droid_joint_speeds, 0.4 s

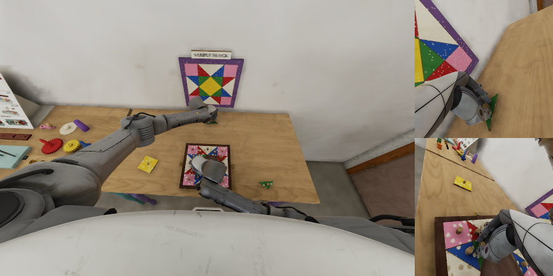R joints 6 14 -65 111 -6 -68 29, 379 62 830, 0 0 -100, 73 68 0, 7, tips 16 37 135, 26 60 136, 6 62 136, -11 46 62. L joints 55 16 -75 55 49 -32 21, 743 -6 825, 0 0 -100, -76 65 0, 8, tips 16 -37 134, 26 -62 135, 7 -61 135, -11 -44 71. Torso joints 872. Base. Head 2 57. Camera 125 2 1557, 54 2 -84, 4 -100 0

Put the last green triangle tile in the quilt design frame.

[0.00, 0.00, 0.00, 0.02, 0.00, -0.03, 0.00, 0.74, -0.003, -0.022, 0.000, 0.000, 0.032, 0.000, 0.000, 0.025, 0.000, 0.000, -0.005, 0.015, 0.00, 0.01, 0.01, 0.03, -0.01, -0.01, 0.02, 1.00, 0.001, -0.012, -0.001, 0.000, 0.001, 0.001, -0.002, 0.005, -0.001, 0.000, 0.000, 0.000, 0.000, 0.000, 0.000, 0.000, 0.00, 0.00]
